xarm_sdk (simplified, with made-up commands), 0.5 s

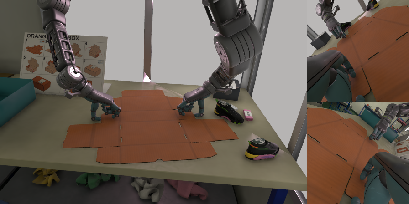R 253 -74 0, -13 5 -99, -92 36 14, 25, tips 16 19 107, 16 74 108, 6 44 74, -10 40 66. L -65 51 0, 13 -5 -99, -92 37 -14, 26, tips 16 -18 106, 16 -74 107, 6 -44 74, -10 -40 66. Base. Camera -333 -773 495, 45 78 -43, 87 -49 4
right.set_servo_cartesian([253.5, -74.3, 0.0, 172.1, 0.0, -111.6])
right.set_gripper_position(224)
right.move_thumb(16.3, 18.6, 106.7)
right.move_index(16.4, 74.1, 107.7)
right.move_middle(6.0, 43.7, 74.1)
right.move_ring(-10.1, 40.1, 66.1)
left.set_servo_cartesian([-64.8, 50.7, -0.3, -172.2, 0.2, -112.0])
left.set_gripper_position(230)
left.move_thumb(16.5, -18.0, 106.5)
left.move_index(16.5, -74.4, 107.4)
left.move_middle(6.0, -43.6, 74.0)
left.move_ring(-10.0, -40.2, 66.0)
base.move(0.0, 0.0, 0.0)

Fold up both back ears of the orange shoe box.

right.set_servo_cartesian([251.8, -58.1, -1.1, 171.8, 0.1, -119.5])
right.set_gripper_position(215)
right.move_thumb(16.4, 19.8, 106.9)
right.move_index(16.4, 74.1, 108.2)
right.move_middle(6.0, 43.7, 74.2)
right.move_ring(-10.0, 40.1, 66.2)
left.set_servo_cartesian([-35.4, 109.5, -3.1, -171.5, 0.3, -120.2])
left.set_gripper_position(205)
left.move_thumb(16.7, -20.5, 106.5)
left.move_index(16.5, -74.5, 107.5)
left.move_middle(6.0, -43.6, 74.2)
left.move_ring(-10.0, -40.2, 66.1)
base.move(-0.1, 0.0, 0.0)
